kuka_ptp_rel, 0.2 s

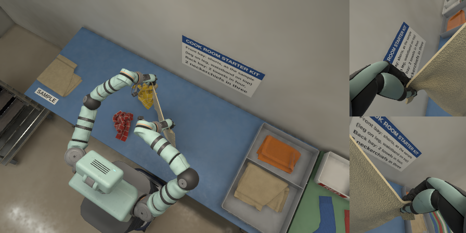R joints 137 55 -90 109 138 -127 152, 429 -106 483, 11 -8 -99, 83 -54 14, 0, tips 9 34 105, 18 39 104, 4 44 106. L joints 93 42 -35 76 102 -105 43, 594 99 482, 18 0 -98, -79 59 -14, 0, tips 12 -32 105, 18 -43 106, 4 -41 105. Torso joints 300. Base. Camera 128 -360 1707, 28 20 -94, 52 -85 -2

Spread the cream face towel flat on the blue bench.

; hold
